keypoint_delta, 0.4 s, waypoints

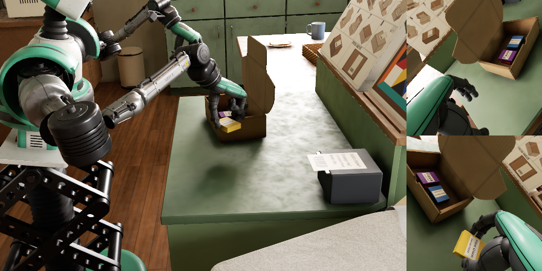R 36 457 1080, -1 100 1, 82 0 57, 40, tips 15 20 124, 24 75 125, 6 75 125, -10 43 56, -22 41 51. L -66 419 1516, 0 100 0, -94 0 33, 57, tips 15 -11 125, 24 -83 126, 6 -83 125, -10 -40 66, -21 -39 60. Base. Camera 567, -2 42 91, 100 5 0

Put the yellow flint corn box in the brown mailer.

R533496591508501523496500478t501513498i500493499m500493498r500500500l500500500 L500500500500500500500500500t500500500i501499500m500501500r500500499l500500500 B500500500
